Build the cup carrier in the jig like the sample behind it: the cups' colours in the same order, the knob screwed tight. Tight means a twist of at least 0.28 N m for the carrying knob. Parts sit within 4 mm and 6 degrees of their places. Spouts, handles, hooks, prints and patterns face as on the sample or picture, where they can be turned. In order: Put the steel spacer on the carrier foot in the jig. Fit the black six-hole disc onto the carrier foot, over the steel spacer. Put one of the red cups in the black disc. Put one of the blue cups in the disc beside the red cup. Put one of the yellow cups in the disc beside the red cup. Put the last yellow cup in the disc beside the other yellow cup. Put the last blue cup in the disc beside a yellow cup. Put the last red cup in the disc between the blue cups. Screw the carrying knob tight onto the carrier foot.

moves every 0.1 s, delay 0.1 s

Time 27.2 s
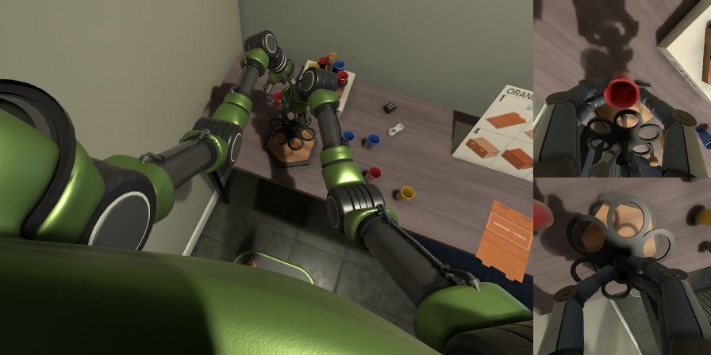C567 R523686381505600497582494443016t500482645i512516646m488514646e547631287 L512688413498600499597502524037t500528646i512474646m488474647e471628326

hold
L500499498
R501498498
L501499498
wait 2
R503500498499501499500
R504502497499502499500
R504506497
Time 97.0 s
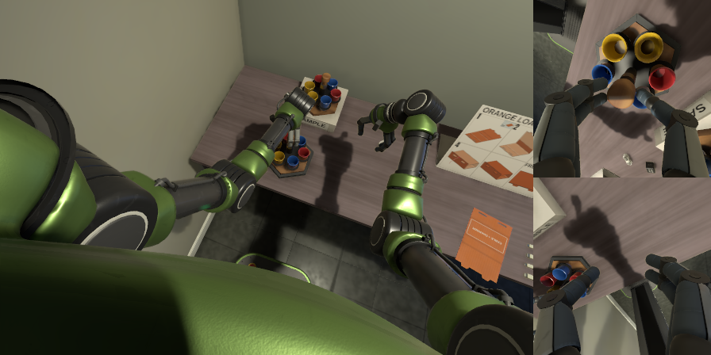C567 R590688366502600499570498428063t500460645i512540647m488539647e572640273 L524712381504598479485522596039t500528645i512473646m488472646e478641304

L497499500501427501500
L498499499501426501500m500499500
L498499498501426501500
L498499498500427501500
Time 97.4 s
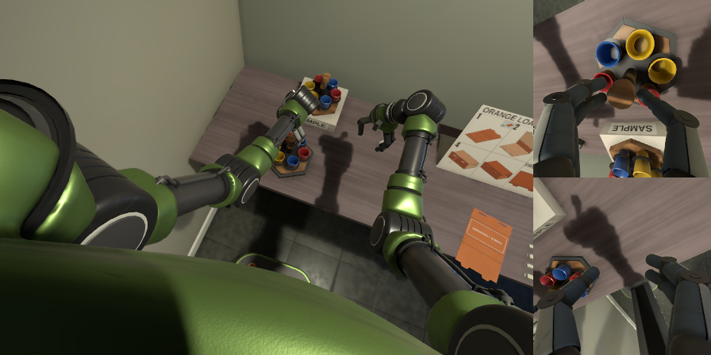C567 R590688366502600499570498428063t500460645i512540647m488539647e572640273 L524712381518598488420522556041t500530645i512471646m488472646e480638307

L498499497500427501500
L498498497500427501500
L499499497500427501500
L499498497499427500500
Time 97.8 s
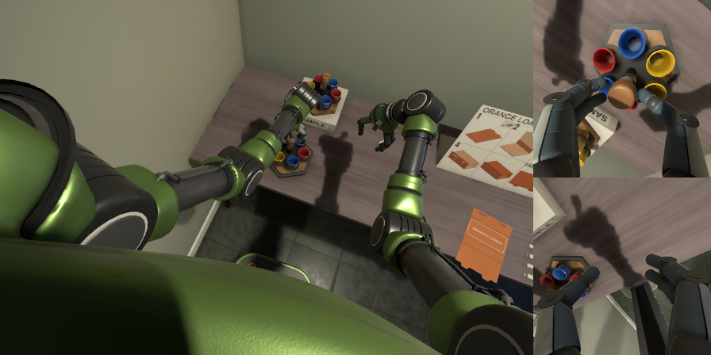C567 R590688366502600499570498428063t500460645i512540647m488539647e572640273 L524712381521598504404521481041t500530645i512471646m488471646e482636311

L499499497499427500500
L500499498499427500500
L500499498499427500500
L500499498499427500500
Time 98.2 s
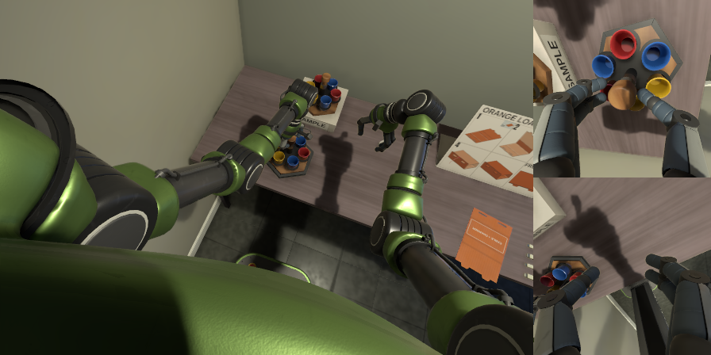C567 R590688366502600499570498428063t500460645i512540647m488539647e572640273 L524712381512598518447522418041t500530645i512471646m488471646e482634313

L500499498499427500500
L501499498499427500500
L501499498499427500500
L501499498499426500500
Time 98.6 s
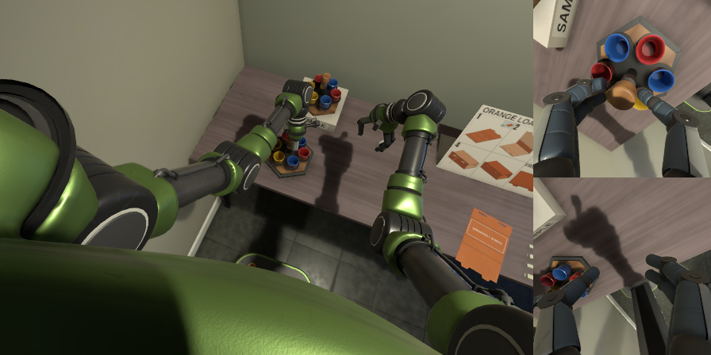C567 R590688366502600499570498428063t500460645i512540647m488539647e572640273 L524712381495598521522521405041t500530645i512471646m488471646e480635313

L501499499500426499500
L501498500500427499500
L500499500500427499500
L501499500500427499500
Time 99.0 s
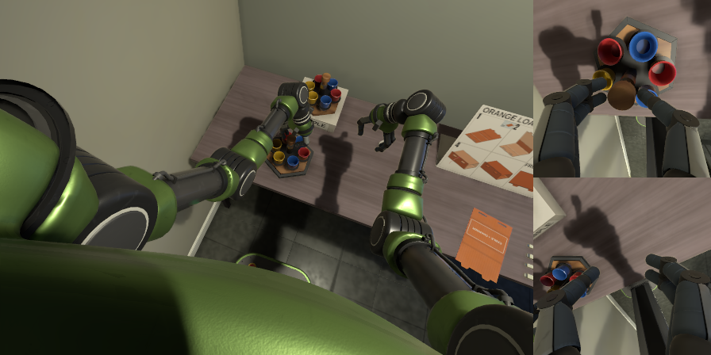C567 R590688366502600499570498428063t500460645i512540647m488539647e572640273 L524712381481598511584522450041t500530645i512471646m488471646e478638310

L500499500500427499500
L500499500501427499500
L500499501501429499500
L500499500501441499500
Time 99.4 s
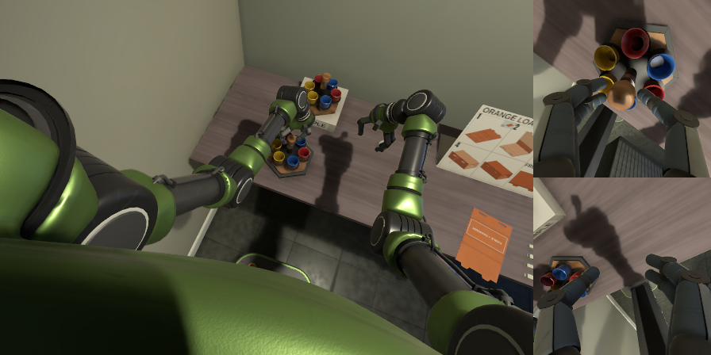C567 R590688366502600499570498428063t500460645i512540647m488539647e572640273 L524712381479598494594522526041t500530645i512471646m488471646e476640306

L501498501501455499500
L500499500501473499500
hold
hold
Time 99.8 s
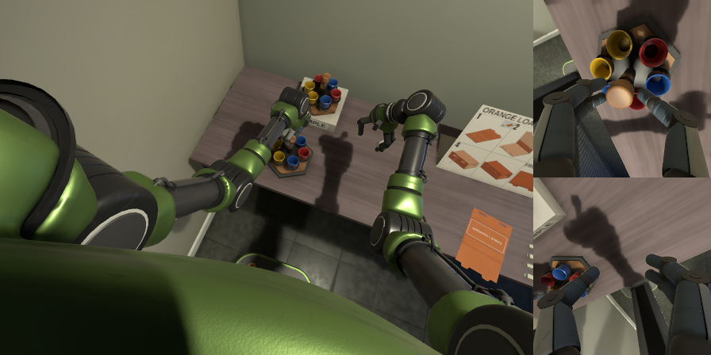C567 R590688366502600499570498428063t500460645i512540647m488539647e572640273 L524712382485598485568521570041t500530645i512471646m488471646e476641304

L500499499500498500500
hold
hold
hold
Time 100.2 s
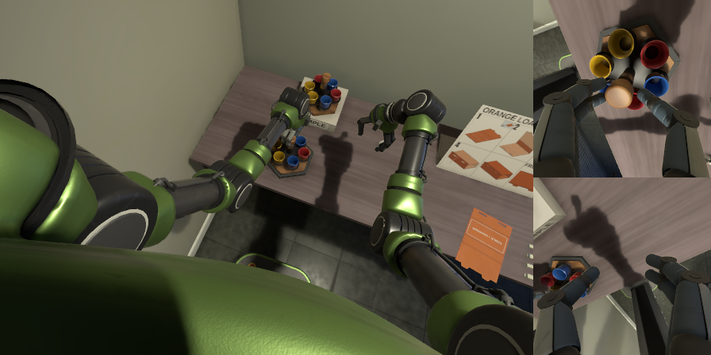C567 R590688366502600499570498428063t500460645i512540647m488539647e572640273 L525712382487598484562521575041t500530645i512471646m488471646e476642304

L499500498500501500500t500496500i500504500m500504500
L499500498500502500500i500505500m500505500
L499499498500503500500t500496500
L499499499500503500500t500496500i500505500m500505500
L499499499500503500500t500496500i500505500m500505500
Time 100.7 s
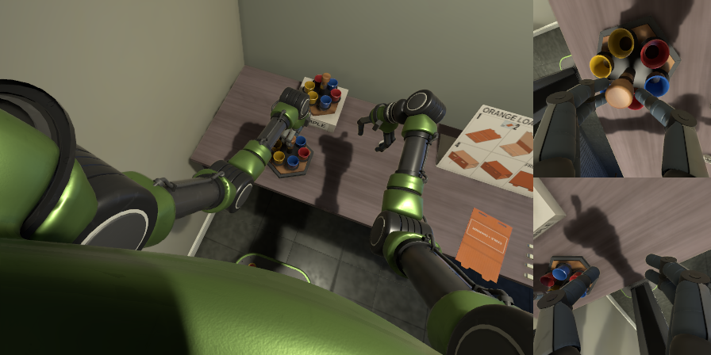C567 R590688366502600499570498428063t500460645i512540647m488539647e572640273 L525712382487598484564521574034t500526645i512475646m488475646e476642304

L499499499500503500500t500496500i500505500m500505500
L500499499500504500500t500498499i500501499m500501499
L500499499500507500500t500495498i500503498m500503498
L500499499500514500500t500492497i500506498m500506498
